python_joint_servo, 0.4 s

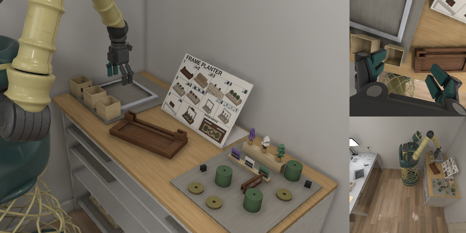R joints 158 -10 29 116 -5 -40 31, 570 69 211, 0 -1 -100, 5 -100 1, 102. Torso joints 630. Base. Camera -157 -1192 915, 55 65 -53, 78 -62 4
arm.servo_j([2.758, -0.173, 0.512, 2.031, -0.080, -0.700, 0.547])
arm.gripper.move(0.102)
torso.move(0.630)
base.move(0.000, 0.000, 0.000)

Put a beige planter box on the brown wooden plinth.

arm.servo_j([2.662, -0.225, 0.604, 2.066, -0.185, -0.567, 0.718])
